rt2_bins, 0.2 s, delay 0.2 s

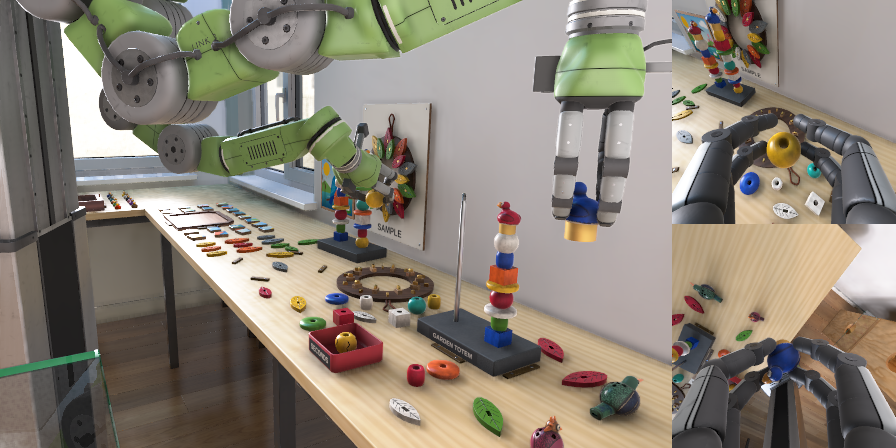R 602 -451 1108, 0 0 -100, -51 -86 0, 17, tips 18 -15 144, 18 18 145, -18 12 144, -18 -17 145. L 524 167 1029, 51 70 -50, 81 -59 0, 16, tips 18 17 144, 18 -15 143, -18 -25 146, -18 25 146. Base. Camera 325 -881 1191, 10 97 -22, 99 -11 1

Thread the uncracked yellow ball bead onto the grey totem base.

0 128 128 128 128 128 128 252 128 128 128 128 128 128 128 128 128 128 128 128 146 101 146 127 128 107 224 128 128 128 128 128 128 128 128 128 128 128 128 128 128 128
